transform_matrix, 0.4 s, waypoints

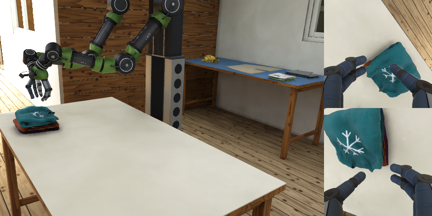R 598 -256 157, 1 36 -93, -18 -92 -35, 47, tips 0 -32 145, 12 31 146, -12 31 146. L 687 -35 202, 10 0 -99, 60 -80 6, 44, tips 0 31 145, 12 -30 147, -12 -30 146. Base. Camera 1214 1415 609, -65 -70 -30, -74 67 3
right matrix: 0.983 -0.184 0.009 0.598 -0.175 -0.918 0.357 -0.256 -0.057 -0.352 -0.934 0.157; gripper: 0.047; thumb: 0.000 -0.032 0.145; index: 0.012 0.031 0.146; middle: -0.012 0.031 0.146
left matrix: 0.792 0.601 0.105 0.687 0.604 -0.797 0.001 -0.035 0.084 0.063 -0.995 0.202; gripper: 0.044; thumb: 0.000 0.031 0.145; index: 0.012 -0.030 0.147; middle: -0.012 -0.030 0.146
base: 0.000 0.000 0.000

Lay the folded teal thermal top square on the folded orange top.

right matrix: 0.982 -0.187 0.006 0.591 -0.179 -0.933 0.311 -0.263 -0.053 -0.307 -0.950 0.179; thumb: 0.000 -0.033 0.145; index: 0.012 0.032 0.146; middle: -0.012 0.032 0.146
left matrix: 0.801 0.591 0.101 0.687 0.594 -0.805 -0.002 -0.035 0.080 0.062 -0.995 0.202; middle: -0.012 -0.031 0.146
